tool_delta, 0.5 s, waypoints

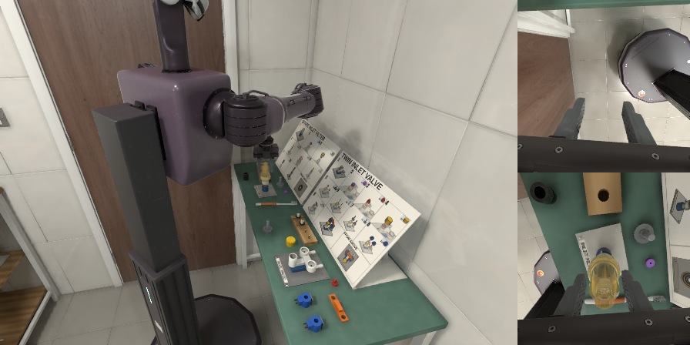R 31 581 1068, 0 100 0, 100 0 8, 45. L -226 580 1064, 0 100 0, 10 0 -100, 47. Base. Camera 701, 0 49 87, 100 0 0

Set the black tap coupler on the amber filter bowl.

R498501501 L500500500500500500500 B500500500
